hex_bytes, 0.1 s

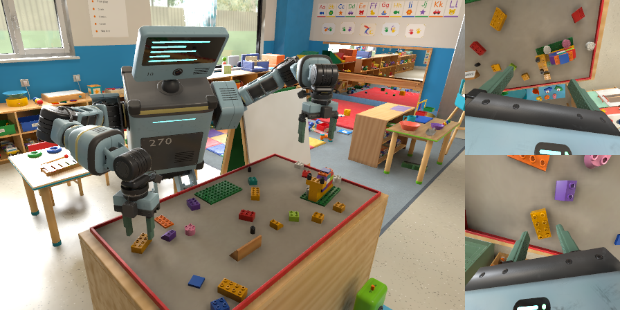R -246 541 729, 0 100 0, 97 0 -24, 54. L 295 352 1025, 0 100 0, 93 0 37, 110. Base. Camera 598, 1 38 92, 100 -2 0

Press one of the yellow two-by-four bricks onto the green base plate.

80A7F986D800800800819800800800800800800000800800800
